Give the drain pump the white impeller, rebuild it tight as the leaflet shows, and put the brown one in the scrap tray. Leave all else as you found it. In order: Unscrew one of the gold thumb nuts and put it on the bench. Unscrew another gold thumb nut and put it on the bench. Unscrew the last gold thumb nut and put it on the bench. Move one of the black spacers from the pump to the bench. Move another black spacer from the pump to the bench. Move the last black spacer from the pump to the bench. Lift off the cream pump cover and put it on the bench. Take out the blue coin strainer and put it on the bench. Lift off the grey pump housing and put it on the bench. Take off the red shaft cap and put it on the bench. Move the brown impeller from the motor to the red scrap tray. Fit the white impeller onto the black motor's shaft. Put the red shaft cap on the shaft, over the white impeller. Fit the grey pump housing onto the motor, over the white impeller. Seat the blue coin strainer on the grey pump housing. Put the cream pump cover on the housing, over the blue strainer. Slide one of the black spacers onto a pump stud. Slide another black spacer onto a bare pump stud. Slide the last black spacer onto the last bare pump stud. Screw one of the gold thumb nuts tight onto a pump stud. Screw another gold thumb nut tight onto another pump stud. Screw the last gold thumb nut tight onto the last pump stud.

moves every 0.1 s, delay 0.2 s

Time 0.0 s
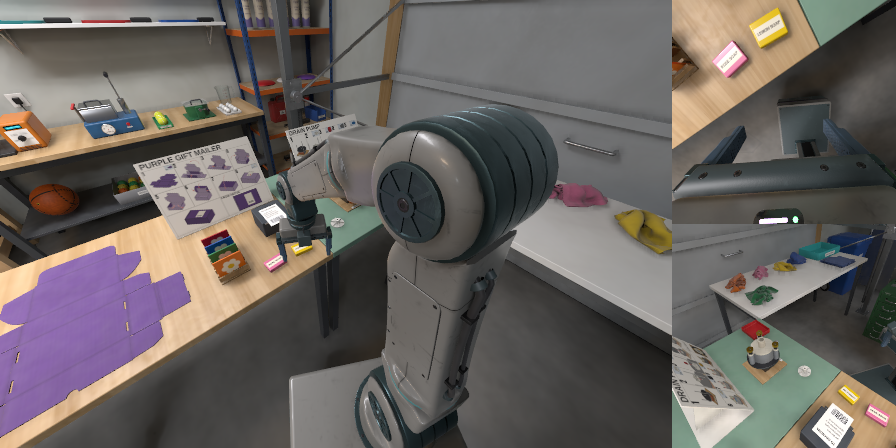C543 R479628354500600500598500519110e520527289

hold
R500498500
R500494500e500494500
R500487500e500487500
R500481500e500480500
R500477500e500478499
R500473500e501477498
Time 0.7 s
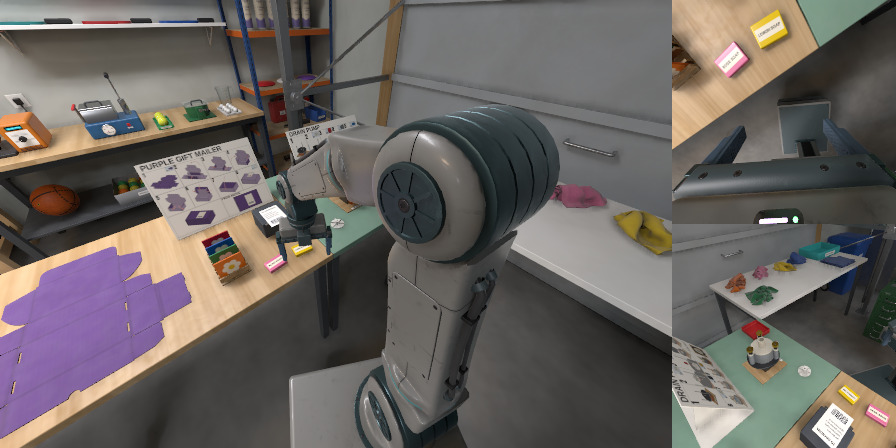C543 R479627354500600500598500519110e520527289

R500473500e501477498
R501476500e501477499
R500478500e500478500
R500478500e500478500
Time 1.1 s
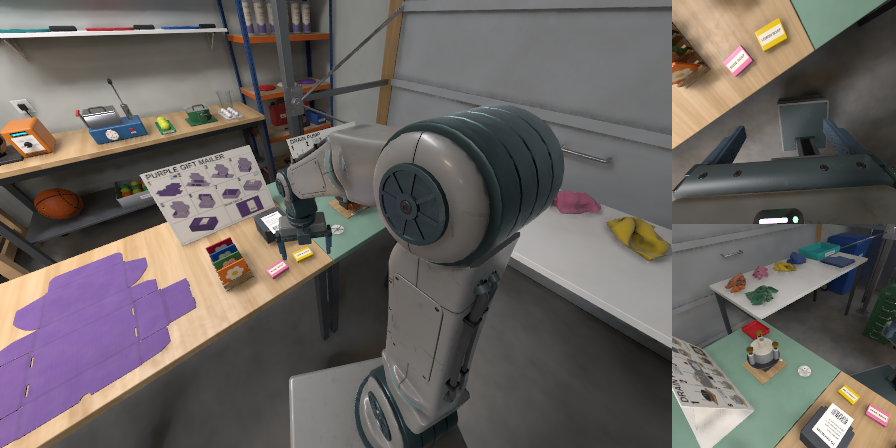C543 R479626354500600500598500519110e521527288

R500477500e500478500
R500479500e500478501
R500479500e500478501
R500478500e500478500
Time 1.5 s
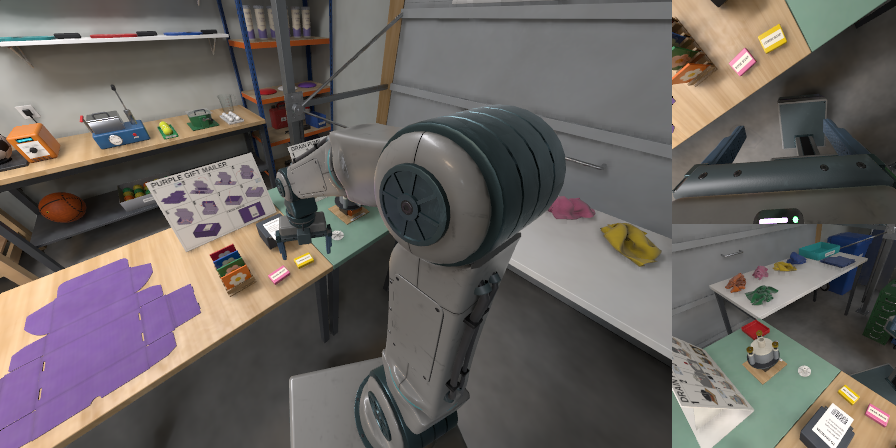C543 R479626354500600500598500519110e521527288

R500478500e500478500
R500478500e500478500
R501479500e499478500
R501478500e500478500
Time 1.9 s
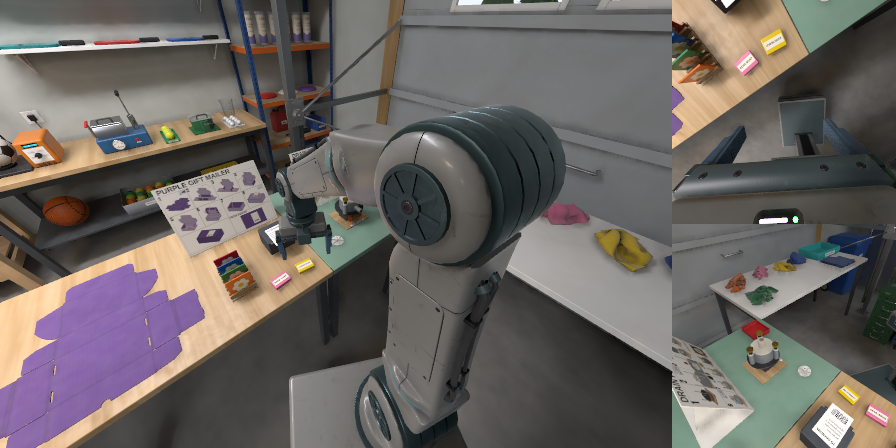C543 R479626354500600500598500519110e521527288

R500479500e500478501
R500482500e499478503
R500489500e498483503
R500495500
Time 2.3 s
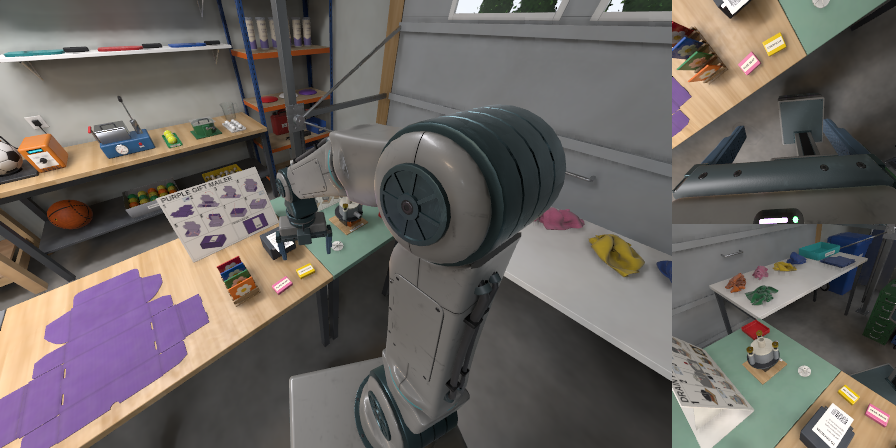C543 R479626354500600500598500519110e521527288

hold
hold
B504500500
B514500500
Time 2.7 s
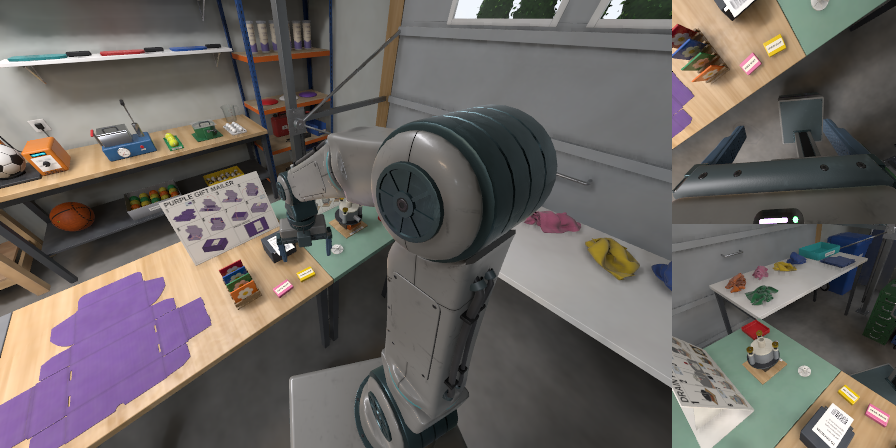C543 R479628354500600500598500519110e520527289

B529500500
B544500500
B555500500
B561500499
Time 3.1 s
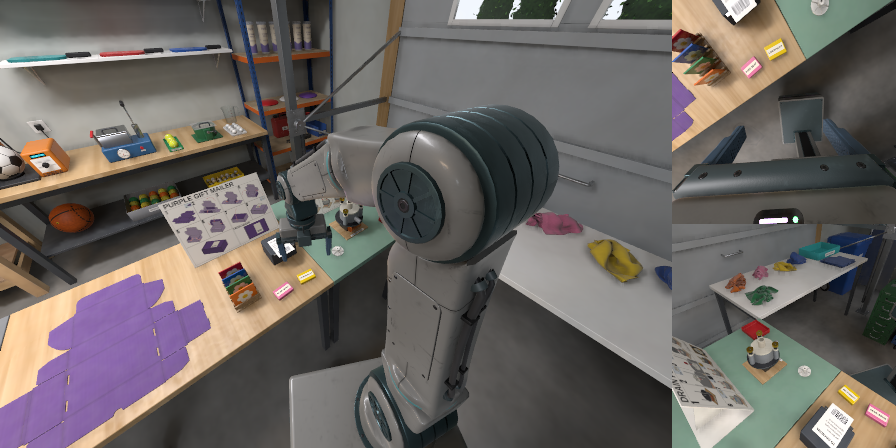C542 R479627354500600501598500519110e520527290

B562500499
B558500499
B550500500
B539500500
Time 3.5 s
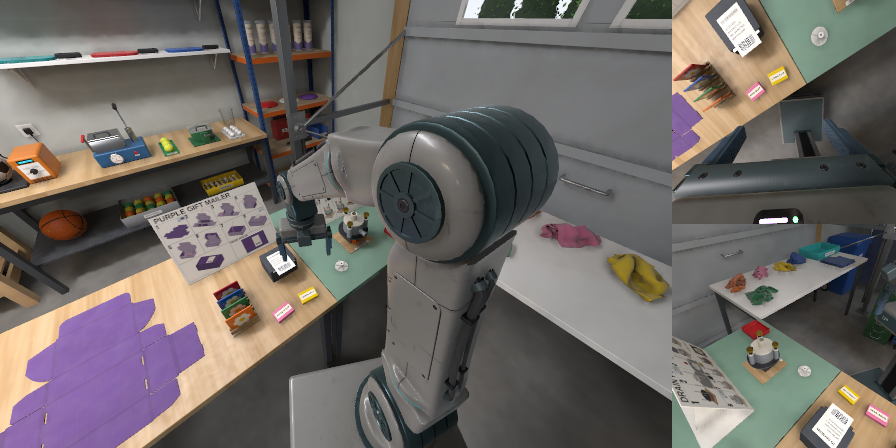C543 R479627354500600500598500519110e520527289

B524500500
hold
hold
hold
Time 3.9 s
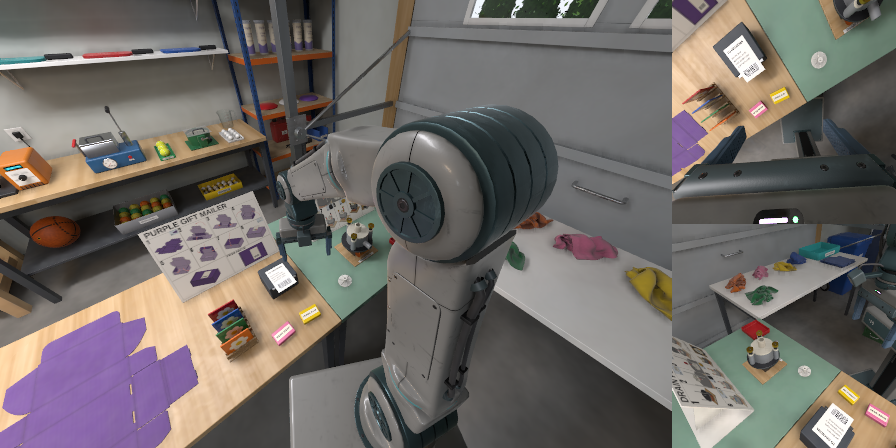C543 R479628353500600500598500519110e520527288

hold
hold
hold
R506500505500499500500
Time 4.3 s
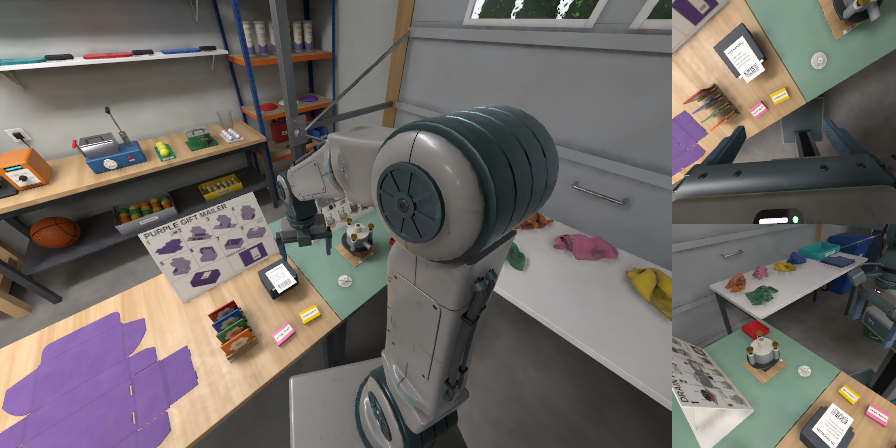C543 R479627354500600500598500519110e520527289

R514500512500497500500
R525500523500494500500
R534499531500492500500
R540499537500491500500
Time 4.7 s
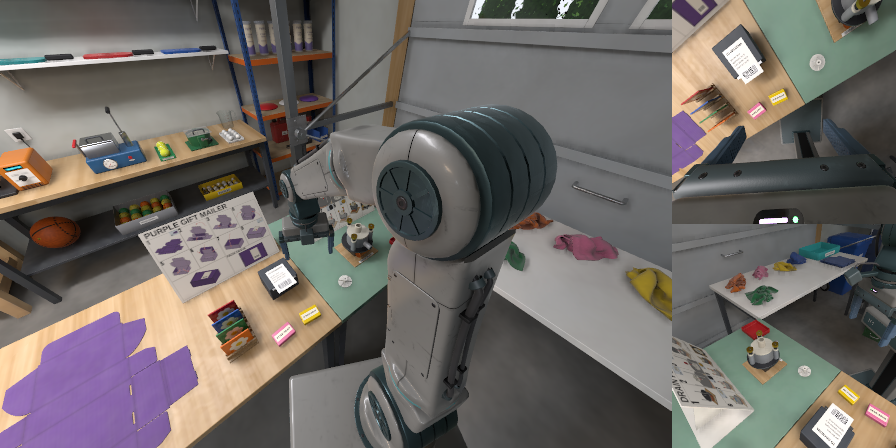C543 R481628356500600500598500521110e521527290

R542499538500490500500
R543499538500490500500
R543499538501490500500
R542500538501490500500
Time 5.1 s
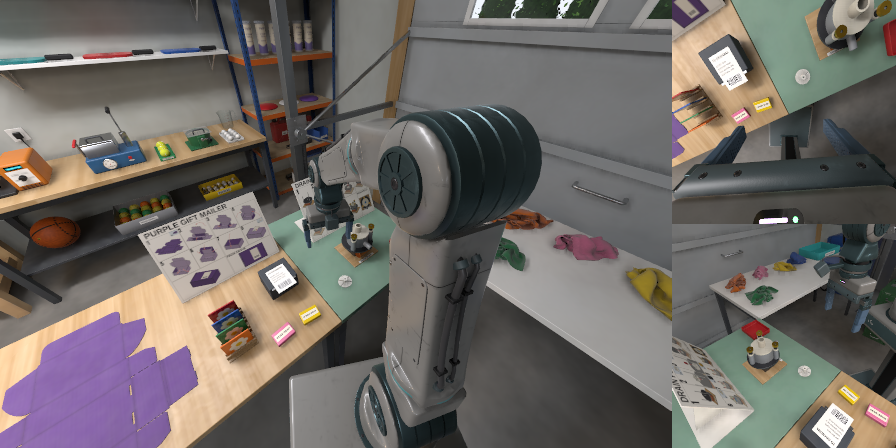C543 R496627369500600500595500533110e522528296

R542500538500490500500
R542499538500490500500
R542499538501490500500
R541500537501490500500
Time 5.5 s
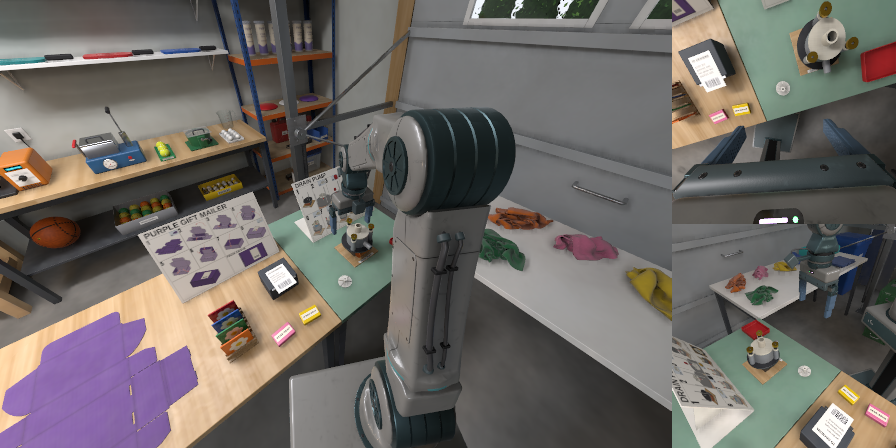C543 R513627385500600500589500546110e525531306

R539500534500491500500
R530500527500493499500
R520500518501496499500
R509499508501498500500
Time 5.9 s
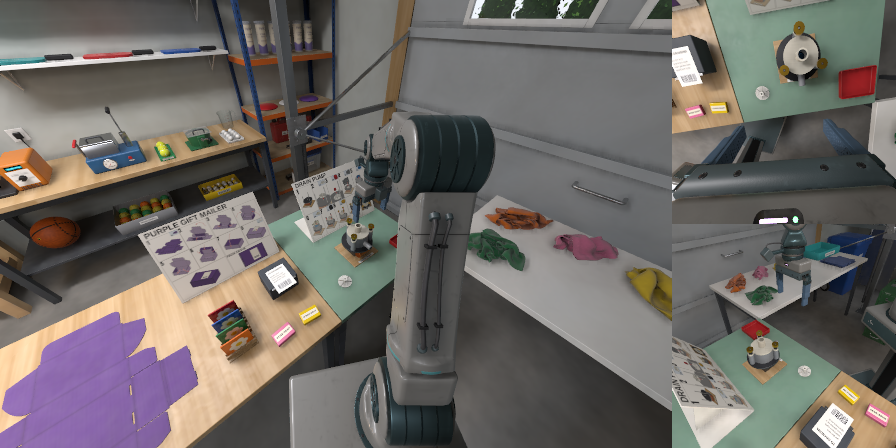C543 R530627399499600500582501558110e530537318

hold
hold
hold
hold
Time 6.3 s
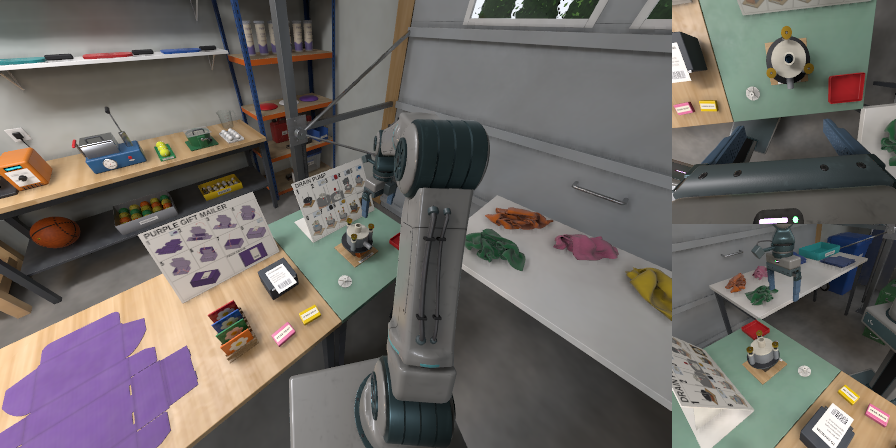C543 R535626404500600500579500561110e532539322

hold
R500500499
R500500497 B502500500
R501500494 B505500500
R502500492 B509500500
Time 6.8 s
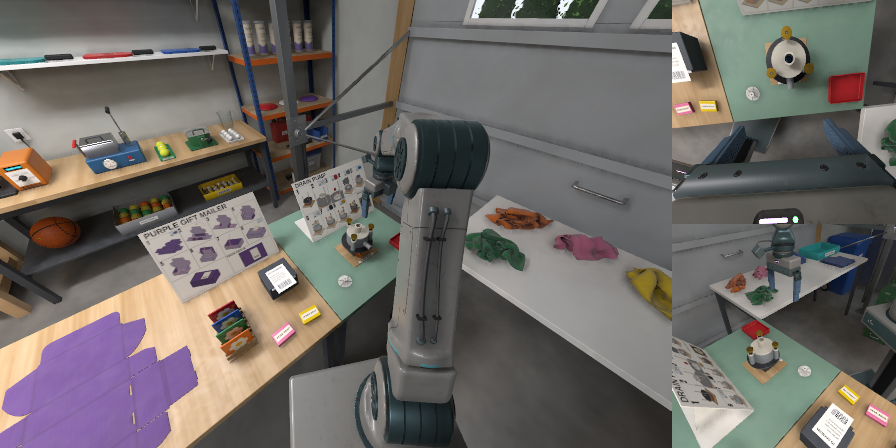C543 R535626404500600500579500561110e532539321

R502500490 B511500500
R502500487 B513500500
R503500486 B515500500
R503500485 B516500500
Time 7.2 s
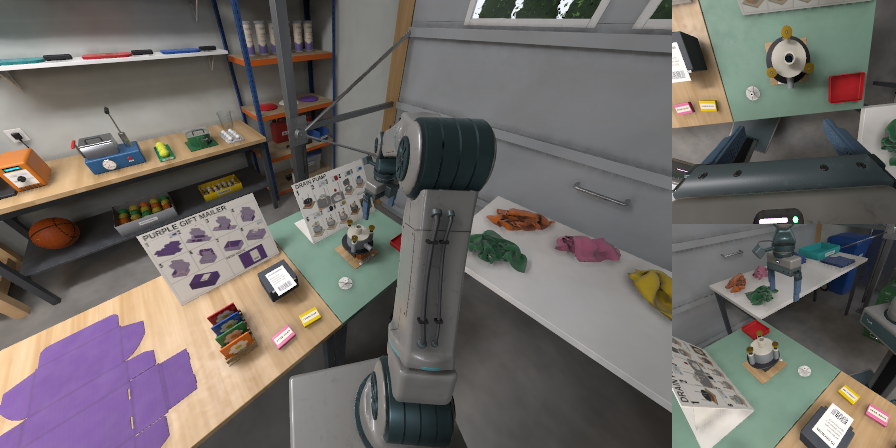C543 R536627401500600500579500561110e532537319

R503500485 B516500500
R503499484 B516500500
R503499484 B515500500
R503500487 B514500500
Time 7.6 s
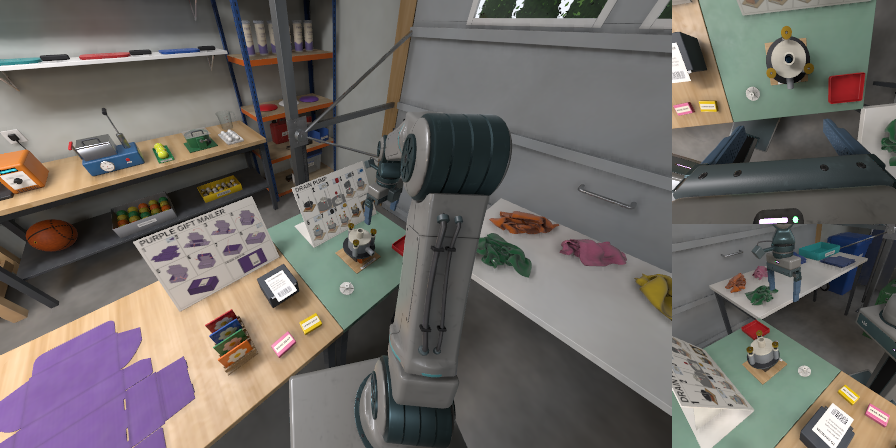C543 R537627395500600500579500561110e532535314

R502500489 B512500500
R502499491 B509500500
R501500493 B506500500
R501500495 B504500500
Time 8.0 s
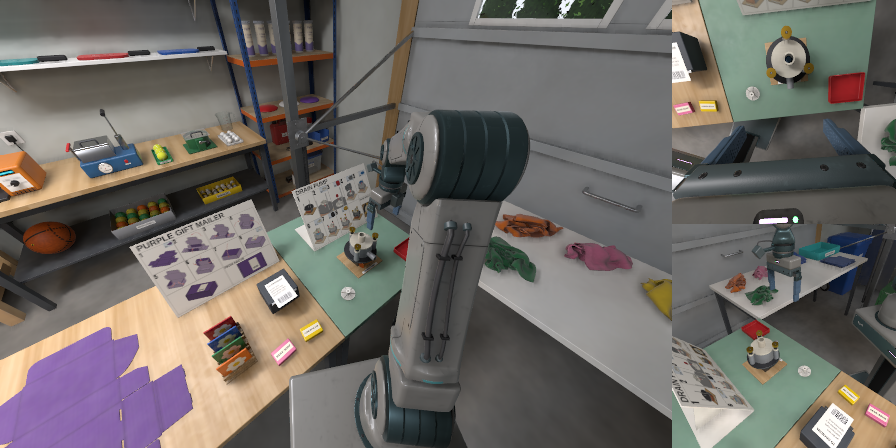C543 R538626389500600500579500561110e532532309

hold
hold
hold
R498503501500507500500
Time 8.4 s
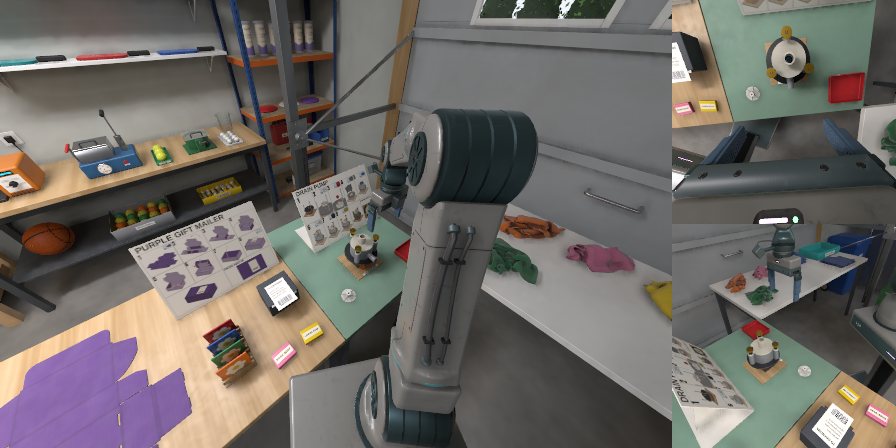C543 R538627387500600500579500561110e532532308

R496507503500516500500
R492514505500530500500
R489519506500541500460
R487524508499549500460
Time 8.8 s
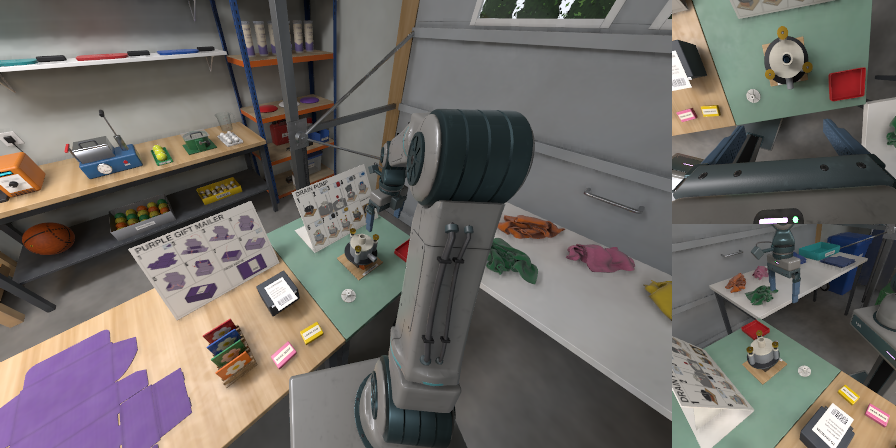C543 R537628388500600500585500553110e532532309

R487525508499552500460
R487525508500553500471
R487524508500554500500
R487524508500554500500
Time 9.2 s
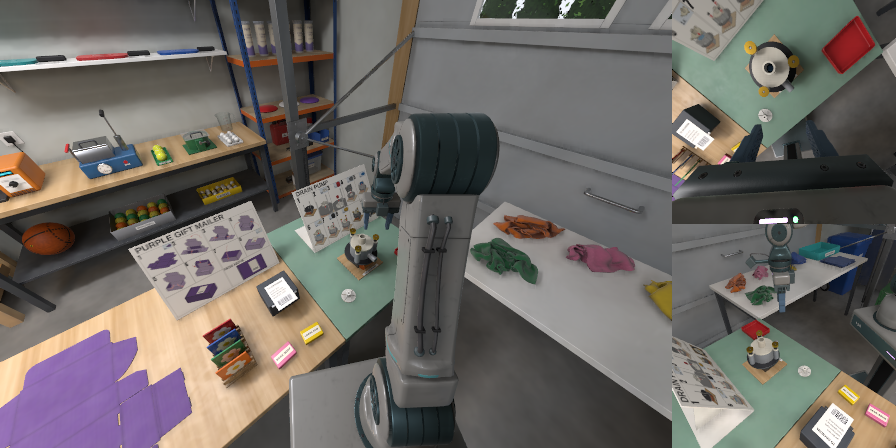C543 R533637391500600500600500491061e528535315

R487525508500553500500
R488526507500553500500
R488526507500553500500
R489526507500554500500
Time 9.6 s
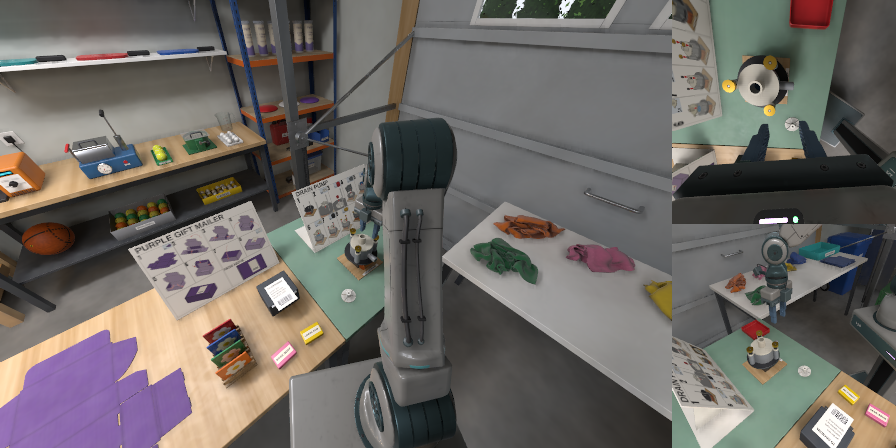C543 R527647394500600500567500426042e521539322

R490526506500553500500
R492526505500551499500
R494526504500546499500
R496526502500532500500
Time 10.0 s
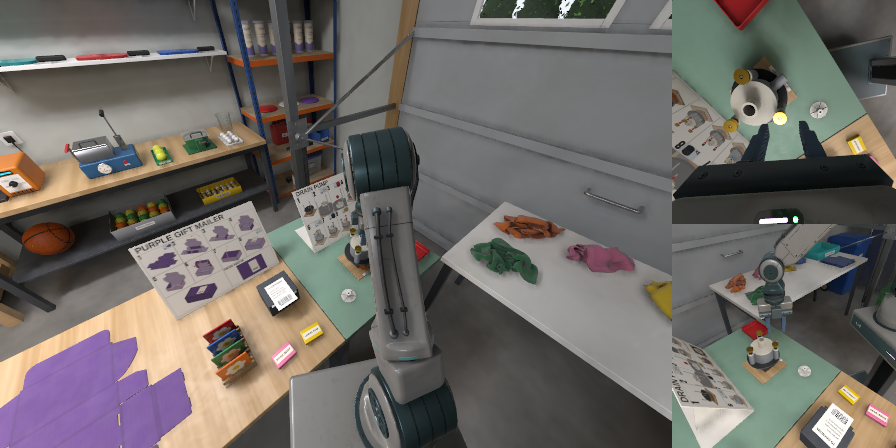C543 R523657397500600500498500400042e513545328

R499526500501516500500
R501523499
R500519500
R500511500
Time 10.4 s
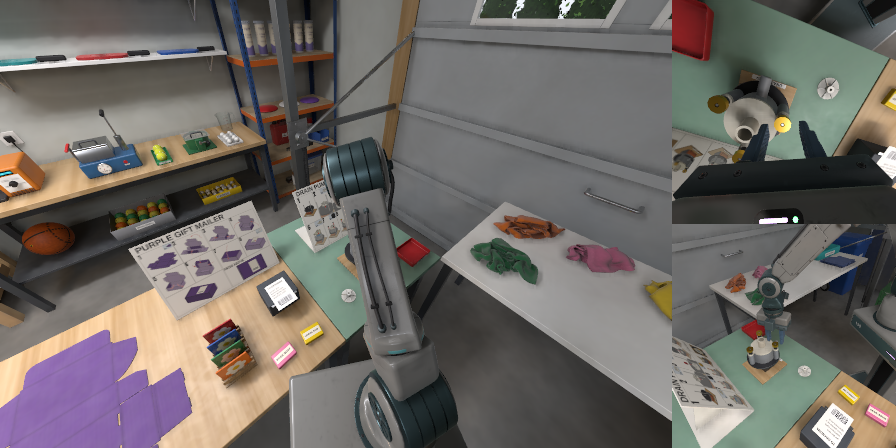C543 R521668398500600500453500412042e507551334

R500504500500500500460
R500500500500500500460
R499500498499500501476
hold
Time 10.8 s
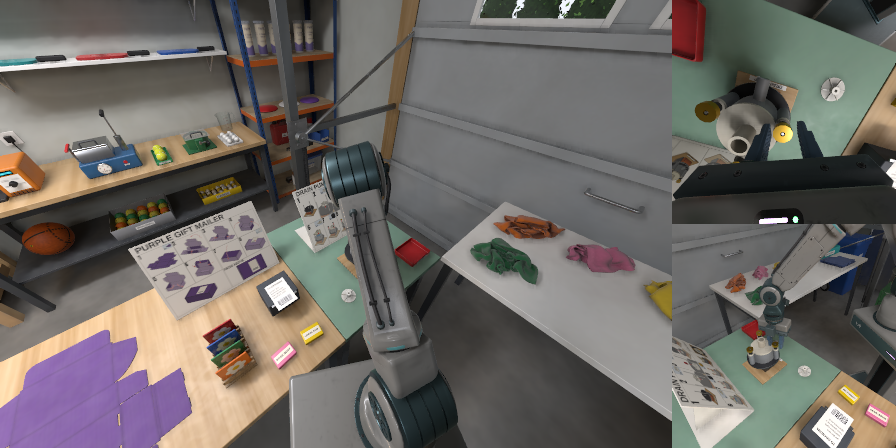C543 R522673398500600501452501412024e506554336

hold
hold
R499500498500477500500
R499499499500453500500
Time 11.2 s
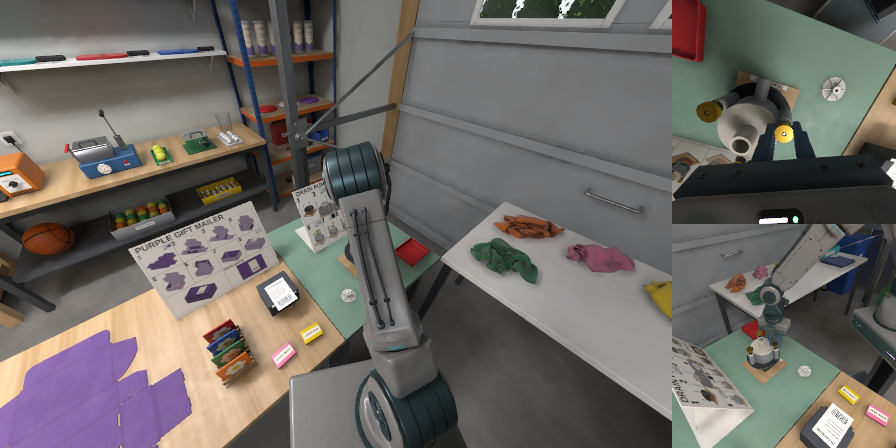C543 R521673398500600500452500412024e506554337

R499499498500440500500
R498499498500439500500
R498499498500439500500
R498499497500439501500
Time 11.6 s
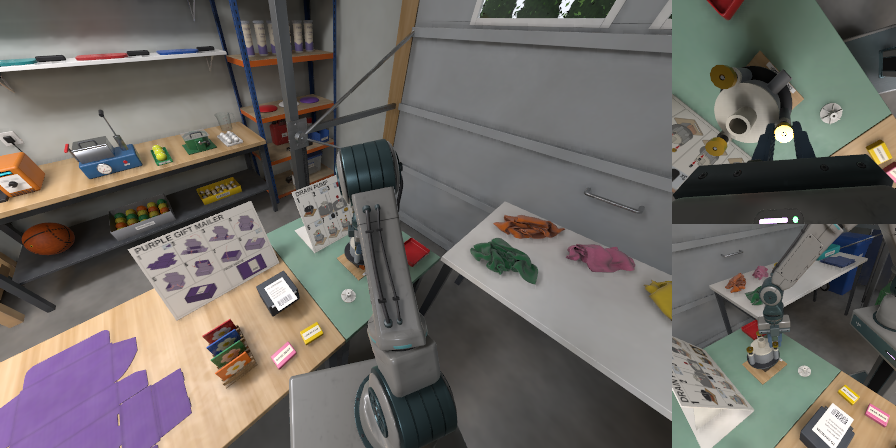C543 R521673398500600501511501401024e512552337

R498499497500439501500
R498499497500439500500
R499499497500439500500
R499499496500440500500
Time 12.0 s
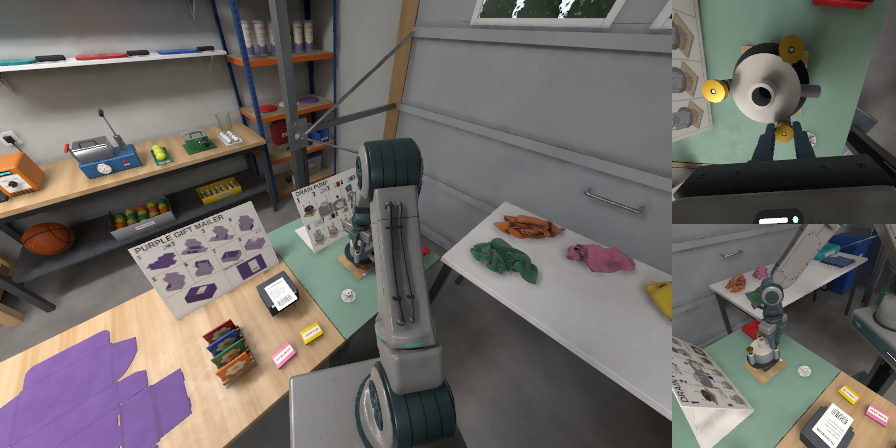C543 R521673399500600501582500442024e520551337

R499499496500440500500
R499499496500439500500
R500499496499439500500
R500499496500439500500
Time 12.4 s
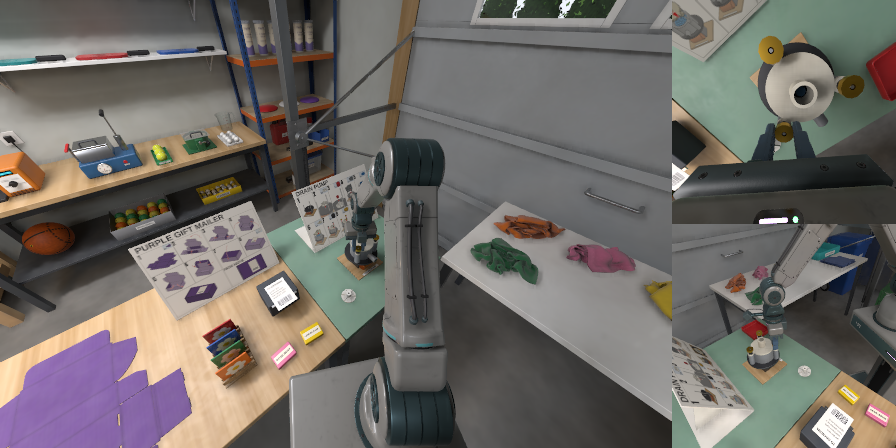C543 R521673399500600501598500521024e528551338

R500498497500439500500
R500498497500439499500
R501498497500440499500
R501498498500440499500
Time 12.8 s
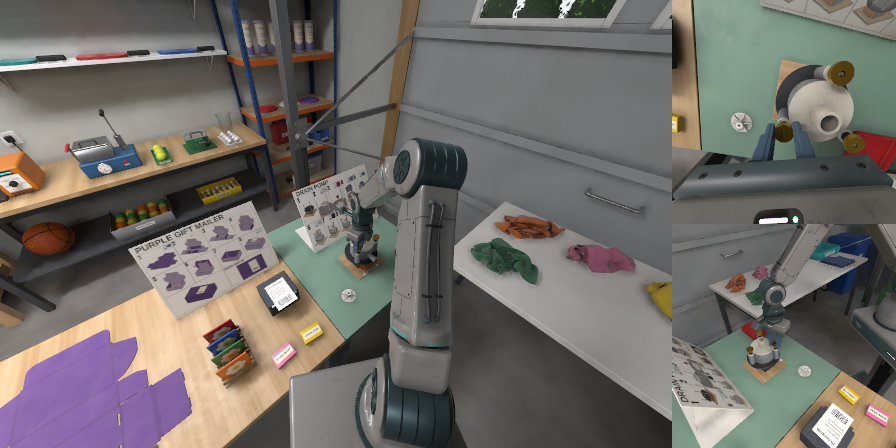C543 R521673398499600501549500587024e538552338

R501498498501440500500
R501498499501439500500
R501498499501439500500
R501498500501439500500
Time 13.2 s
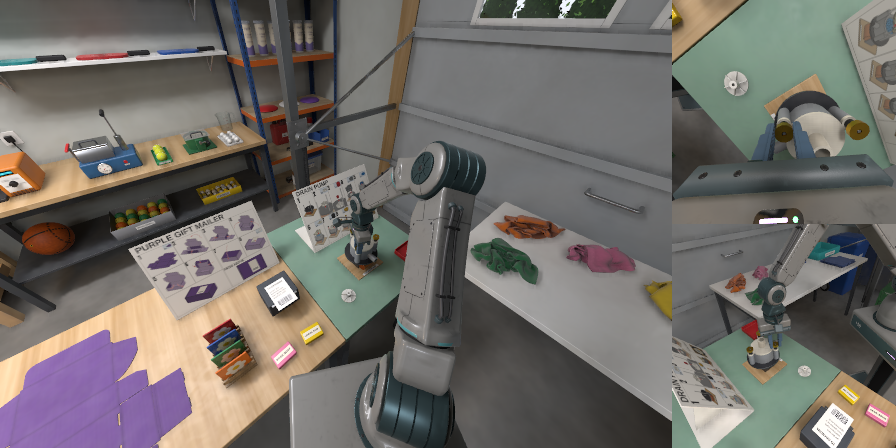C543 R521673398499600500468500595024e546555339

R501498500502440500500
R500497501502444500500e524511500
R500497501502464500500
R500497501501485501500
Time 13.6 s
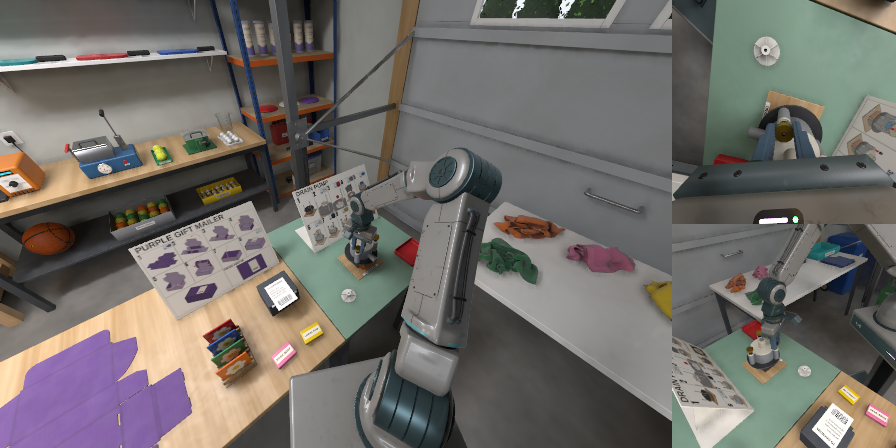C543 R521673398500600500408500539024e555558340

hold
hold
hold
R500500500500500500500
hold
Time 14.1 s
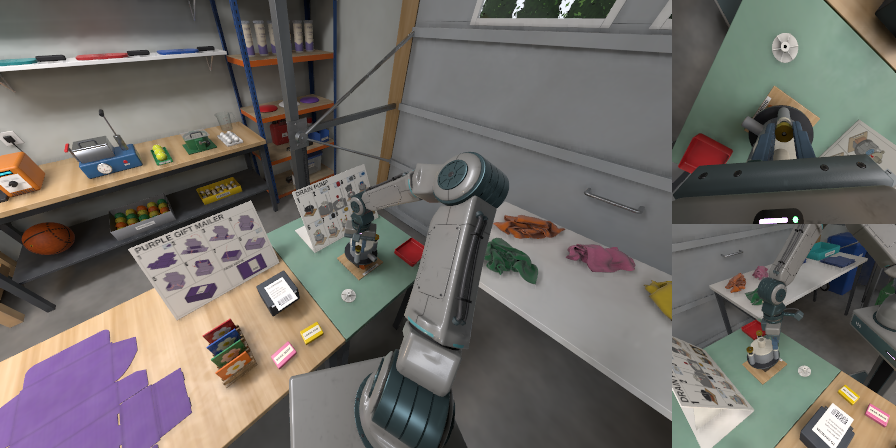C543 R521673398500600500401500517024e559561340

hold
hold
R500500500500500500510
hold
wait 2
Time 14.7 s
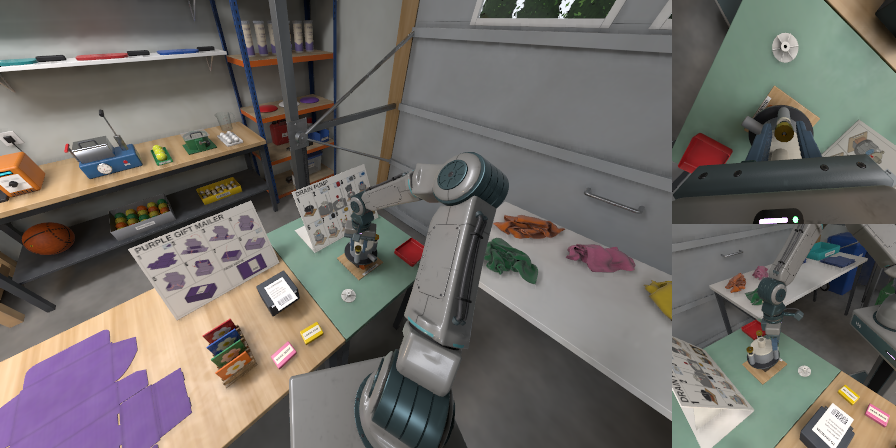C543 R521673398500600500401500517034e559561340

R500499500500510500500
R500499501500533501500
R499498501500554501500
R500499500500563500500
R500499500499564500500
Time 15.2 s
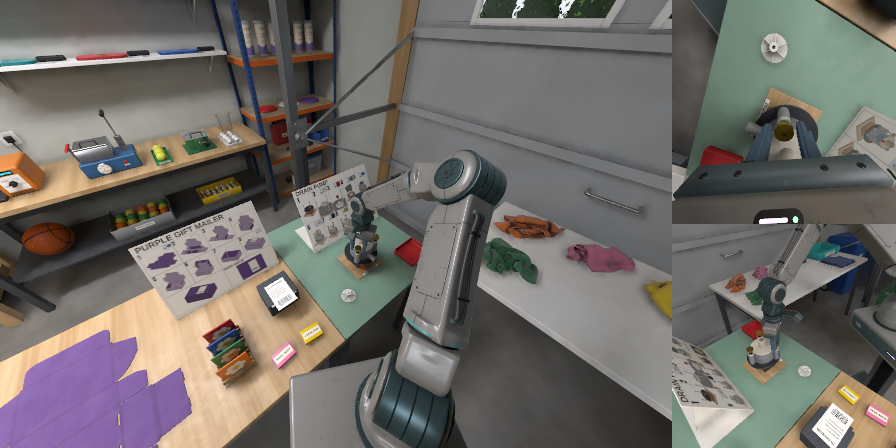C543 R521673398499600500410499544034e558560340

R500500500499563500500
R500500500499563500500
R500500500499564500500
R500500500499564500500
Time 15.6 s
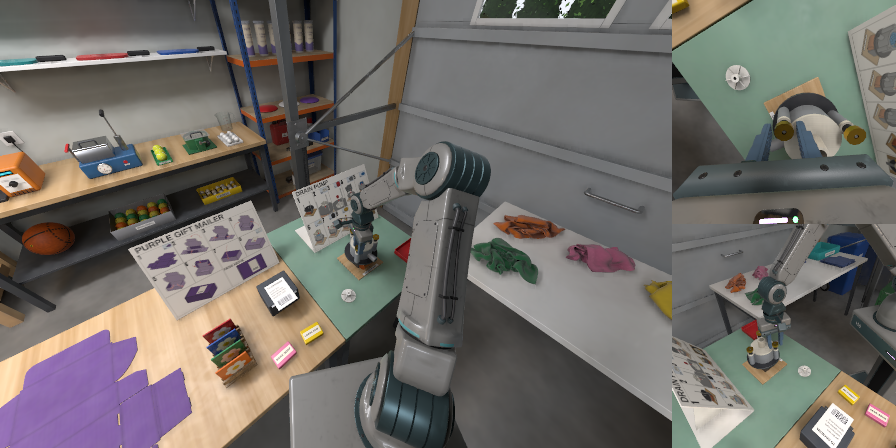C543 R521673398499600501478499598034e548555339

R500500500499564500500
R500500500499563500500
R500500500499563500500
R500500500499564500500
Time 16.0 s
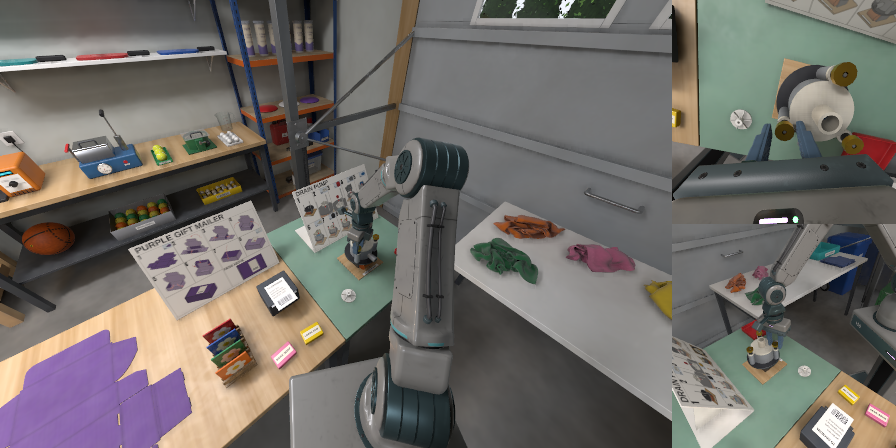C543 R521673398500600500563500577034e538552338

R500500500499564500500
R500500500500563500500
R501500500500563500500
R500500499499564500500e481500498
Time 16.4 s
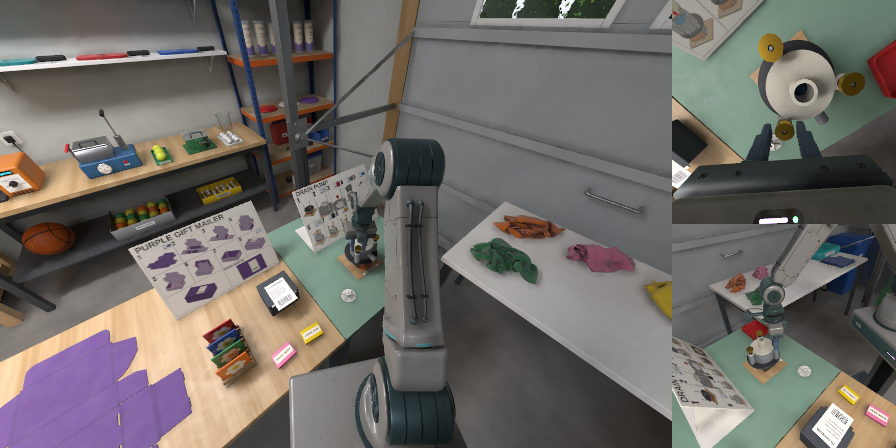C543 R521673398499600500600501499034e529551338

R500500499499564500500
R500500500499563500500
R500500500500563500500
R500500500500564500500
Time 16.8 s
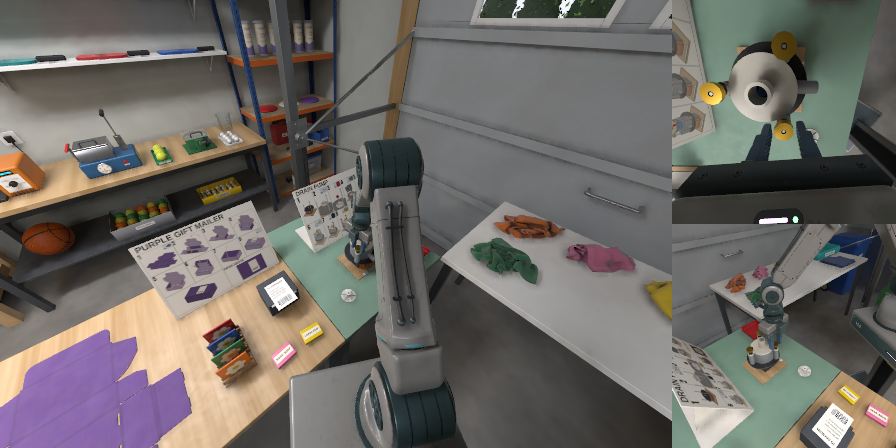C543 R521672398500600500562500421034e520551337

R501500500500564500500
R501500500499563500500
R500500500499563500500
R500500500500554500500
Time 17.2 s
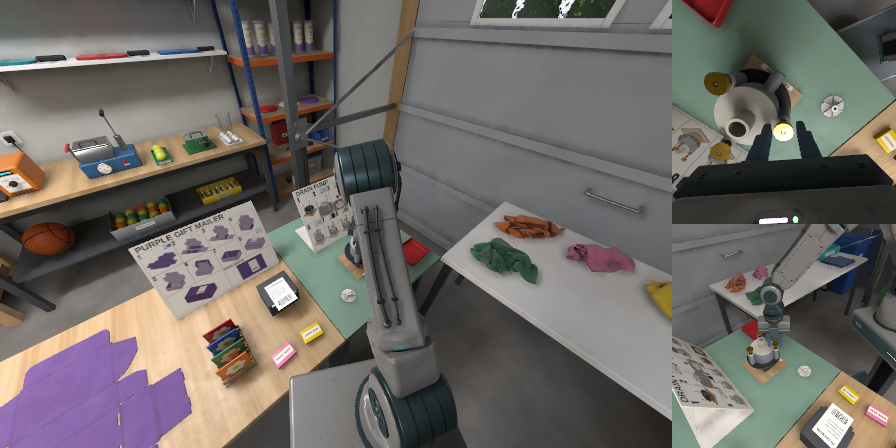C543 R521672398499600501477500403034e511552337

R500500500500532500500
R500500500500511500466
R501500500
hold
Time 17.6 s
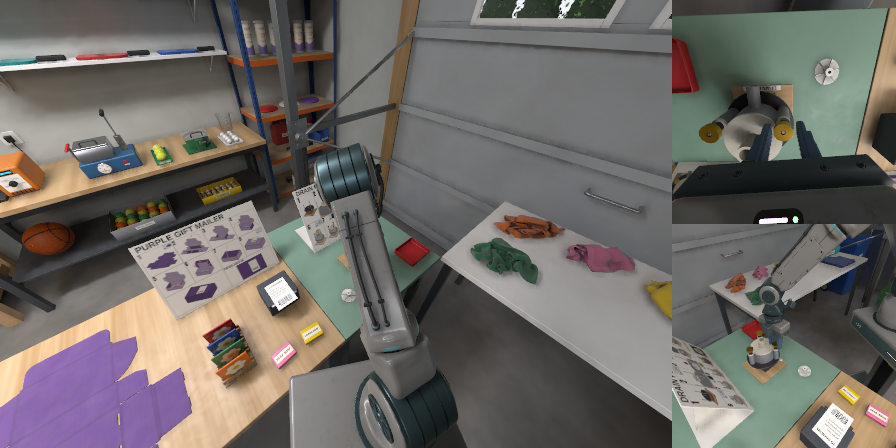C543 R521672398499600500425500434033e503554336

hold
R500500500500490500500
R500500500500468500500
R500500499501447500500
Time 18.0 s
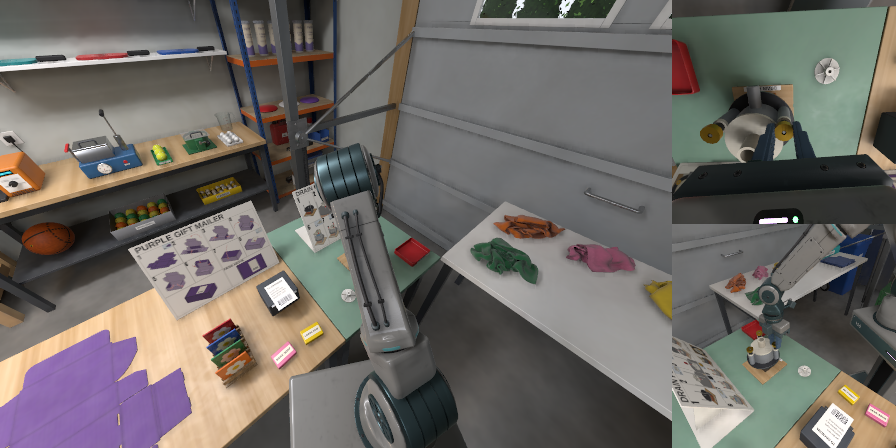C543 R521672398499600500426500433024e503554336

R500500499501438500500
R500500499501436500500
R499500499500436499500
R499500499500436500500
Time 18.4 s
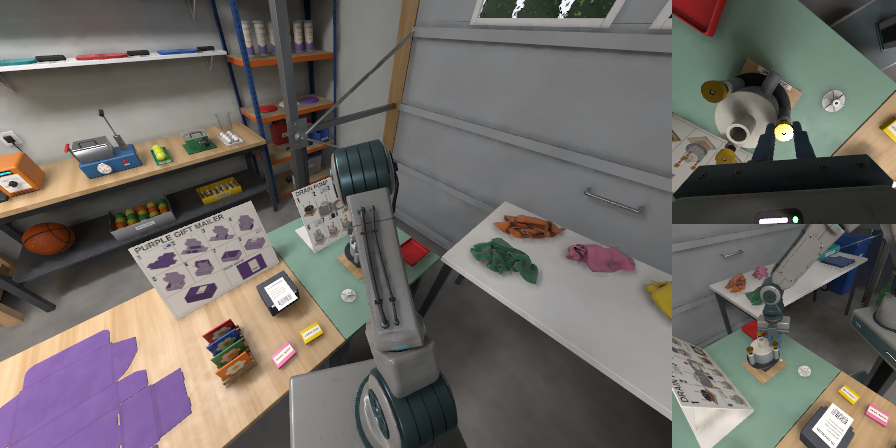C543 R521672398499600500488500401024e509553336

R499500499501436500500
R499500499501436500500
R499500499500436500500
R499500499500436500500
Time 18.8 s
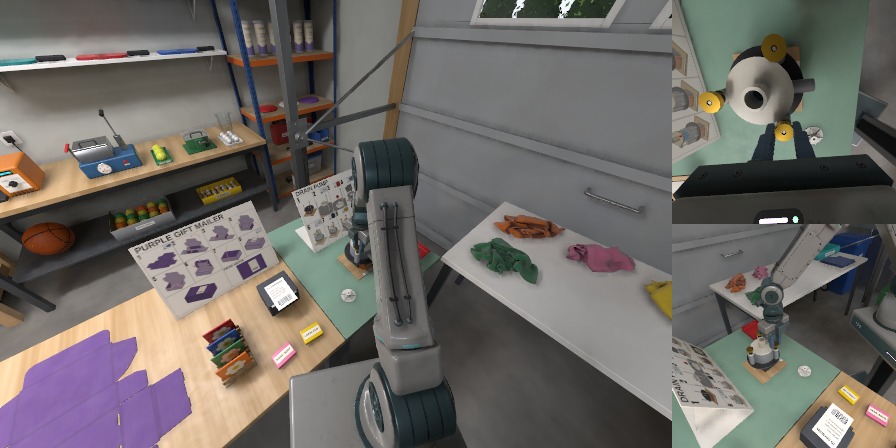C543 R521672398500600501570500429024e518551337

R499500499500436500500
R499499499500436500500
R499499499500436500500
R499499499500436500500
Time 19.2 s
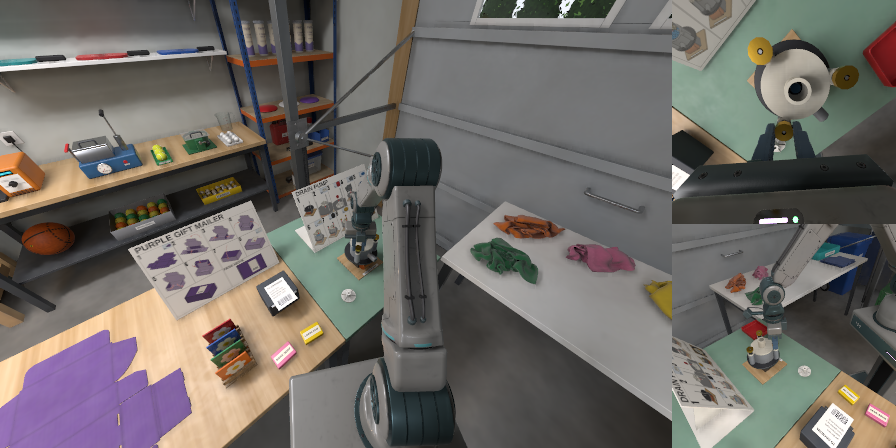C543 R521672399500600500599500511024e527551338

R500499499501437500500e528503502
R500499499501437500500
R500499499501436500500
R499499499501436500500
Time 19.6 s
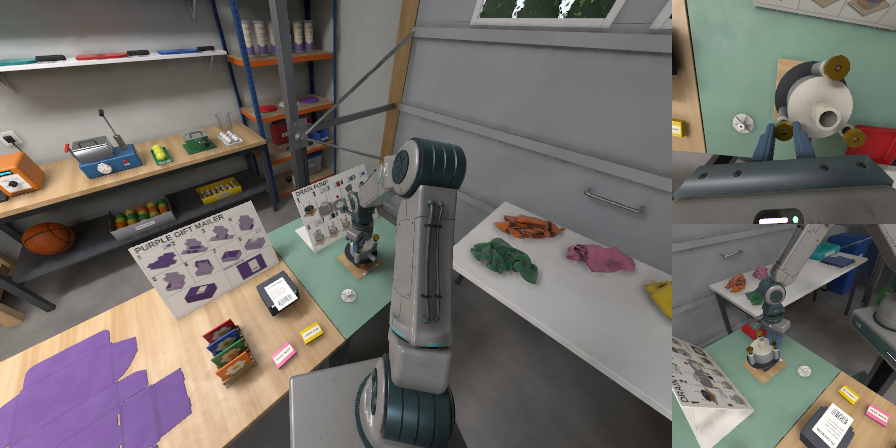C543 R521673398500600500554500584024e537552338

R499499499501436500500
R499499499501436500500
R499498499501436501500
R499498500501436501500
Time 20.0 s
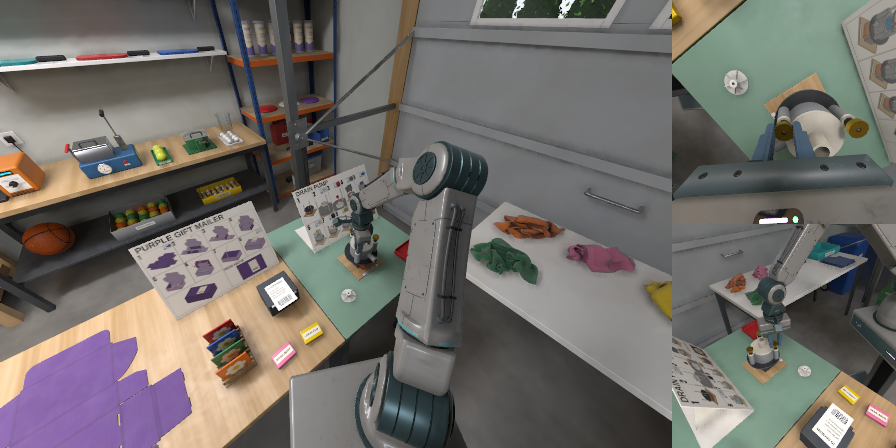C543 R521673398500600500468500595024e547555339

R499498500501437501500
R499498500501446501500
R499498500501468501500
hold
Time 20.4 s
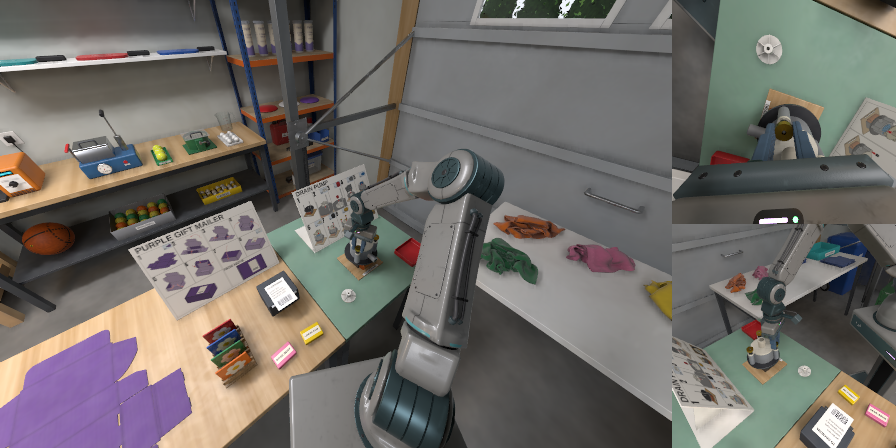C543 R521673398500600500406500535024e556559340

hold
R500500500500500500500
hold
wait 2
R500500500500500500510
